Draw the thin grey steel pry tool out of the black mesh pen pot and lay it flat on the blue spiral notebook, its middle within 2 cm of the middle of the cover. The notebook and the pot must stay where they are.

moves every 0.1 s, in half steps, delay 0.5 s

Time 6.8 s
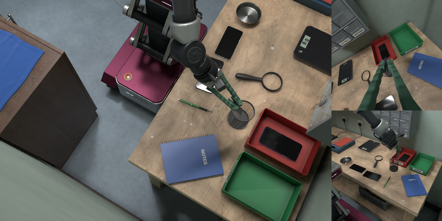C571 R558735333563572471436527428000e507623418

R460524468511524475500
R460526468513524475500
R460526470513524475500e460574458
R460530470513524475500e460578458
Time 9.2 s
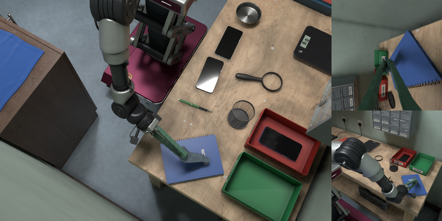C571 R521777303574535443458591500000e470679391

hold
hold
hold
hold
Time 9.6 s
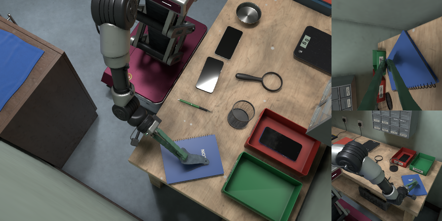C571 R521781302574535443458591500000e470683391

R502496502
hold
hold
R502496504
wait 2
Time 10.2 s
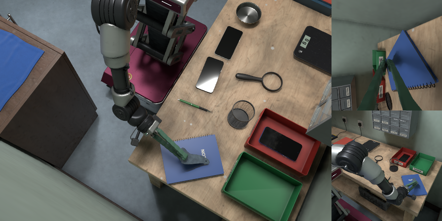C571 R521781302574535443458591500000e470683391

R500498504500500500540
R500498504500500500540
R502498502500500500540
R502496502500502500523
hold
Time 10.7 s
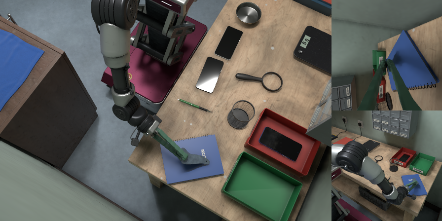C571 R521780302574535443458591500000e470683391

hold
R502498504
hold
hold
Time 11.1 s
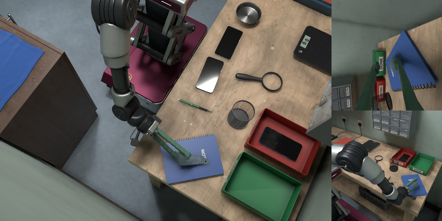C571 R521781302574535443458591500044e470683391

hold
R496498506
R486498507
R473496508
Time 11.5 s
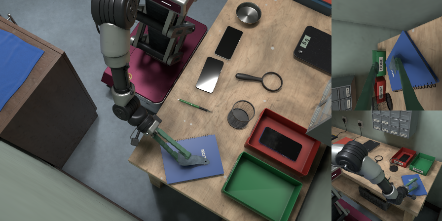C571 R521780302574535442458591501050e470682391

R469496508
R467496510e490528499
R463490512e490524499
R461472516
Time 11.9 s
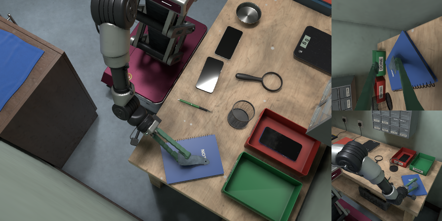C571 R521781302574535442458591501050e470682391

R459454522
R459432524
R460418526
R469418522
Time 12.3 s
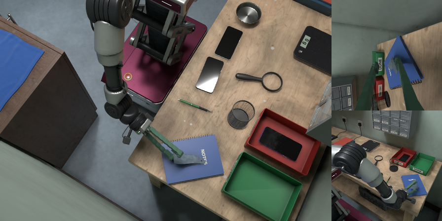C571 R513780304574535442458591501050e467682392

R479428519
R489452513
R496478506
hold
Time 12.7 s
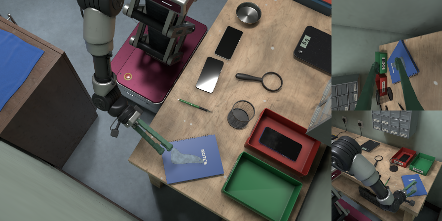C571 R504769307574535442457591501049e462673395

hold
hold
R516508501495494510468
R528520498491488519500
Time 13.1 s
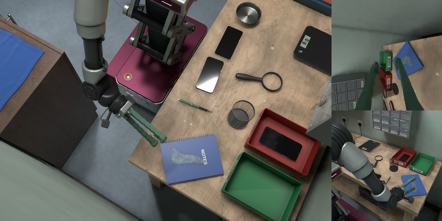C571 R499757310574535442457590501050e460660400

R532526496490486525500e536534472
R528524498488486527500e540528474
R528520498488484529500e537526478
R526520498488484529500
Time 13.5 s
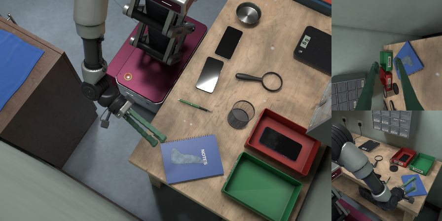C571 R499757310574535443457590500049e460660400

R524520497488486529500
R522516499488486529500
R522516499488484529500
R522516497488484529500
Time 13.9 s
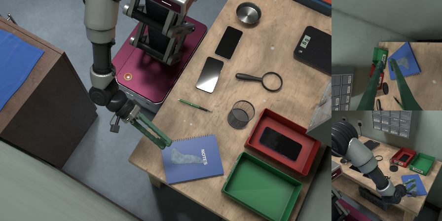C571 R506762309572545448441580487017e467660397

R522518497488486529500
R520516499488486529500
R520518501488486529500
R520518499488484529500
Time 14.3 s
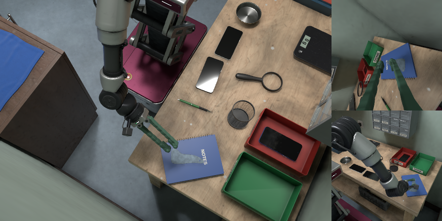C571 R510767308568555451429566475017e474659396

R518520497488484529500
R518522497488486529500
R520524497488486529500
R520526497488486529500
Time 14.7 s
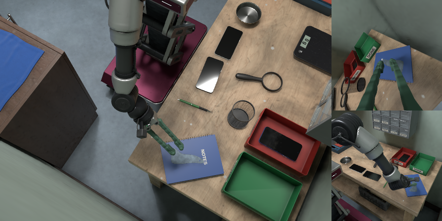C571 R515771307560566454420544459017e482657395

R518530495488486527500
R516534495491486523500e539548482
R512532497493492518500
R512528499495496510500
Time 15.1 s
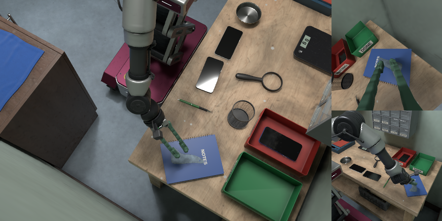C571 R519776306550574455419522446017e490657394

R506516500
R502504502
hold
hold
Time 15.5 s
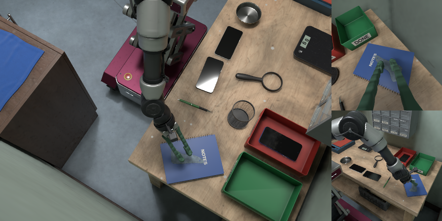C571 R522783304540579455423503437017e497660392

hold
R500502504
R500506504
R502508506
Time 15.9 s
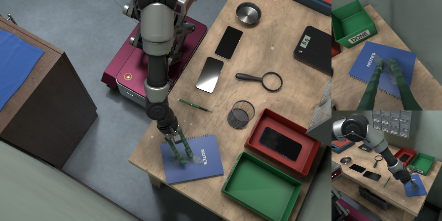C571 R523787303539580454423500436017e499663391

R502508506
R502506506
R500506504
R500506504
R502508506
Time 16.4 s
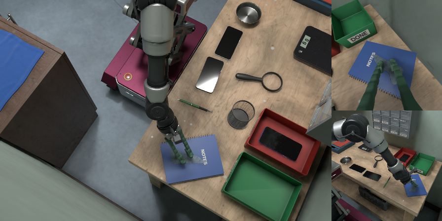C571 R523787303539580454423501436017e499664391

R502510506
R502498506
hold
hold
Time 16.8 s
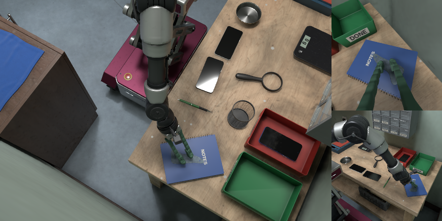C571 R523789303539580454423501436017e499665390

hold
hold
hold
R502498504
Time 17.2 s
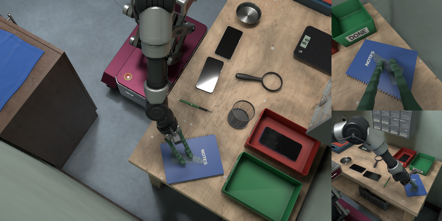C571 R523790303539580454423500436018e498666390

R508500504
R514500503498502500500
R518502503
R520502503
R520502503498500500500
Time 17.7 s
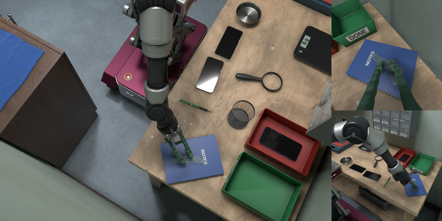C571 R523790303539580454423501436018e499666390

R518502503
R514502503
R510500505
R506500504
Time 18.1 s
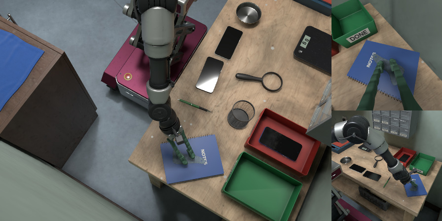C571 R525790303538580454423500436017e500666390

hold
hold
R502482506
R500460508
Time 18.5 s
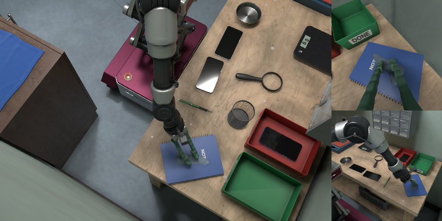C571 R528790302538580454423500436017e501666390

R491432516
R483416525
R476414533
R474422537
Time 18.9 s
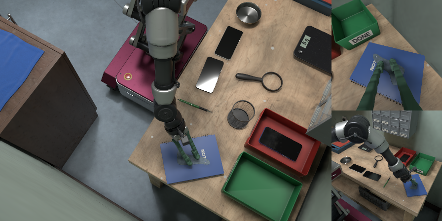C571 R529790302538580454423500436017e502666390

R476436531
R483454525
R491476516
hold
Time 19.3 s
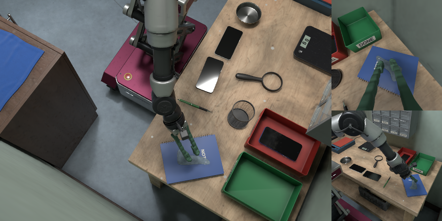C571 R527777304538580453423500436017e501655394

hold
hold
hold
hold
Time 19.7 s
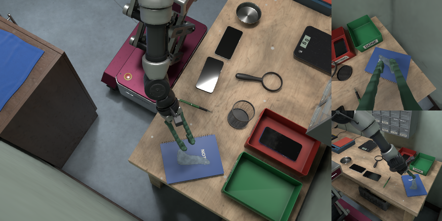C571 R522763310538580453423499436017e499642401

hold
hold
hold
hold
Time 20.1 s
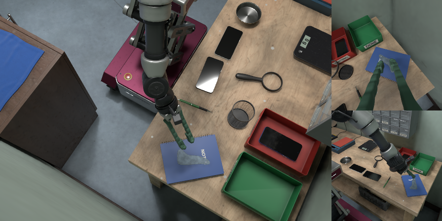C571 R522762311538580453423500436017e499641402

hold
hold
hold
hold
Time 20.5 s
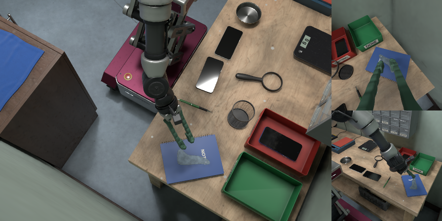C571 R522762311538580453423500436017e499641402

hold
hold
hold
hold
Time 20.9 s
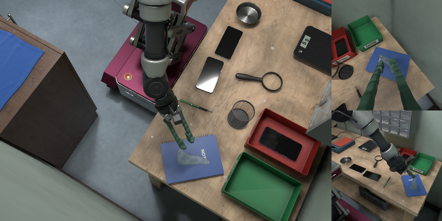C571 R522762311538580453423500436017e499641402

done
